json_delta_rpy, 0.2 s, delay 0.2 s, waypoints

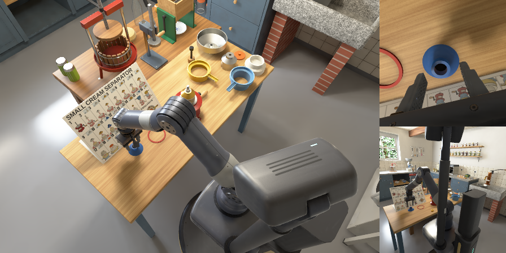R 571 100 69, 1 1 -100, 1 100 1, 54. Base. Camera 17 348 1155, 33 -39 -86, -76 -65 1

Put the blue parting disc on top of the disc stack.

{"arm": {"position": {"x": 0.7, "y": 0.0, "z": -0.1}, "rotation": {"roll": -0.3, "pitch": 0.3, "yaw": 0.4}}, "base": {"forward": 0.1, "left": -0.2, "turn_left": 0.0}}
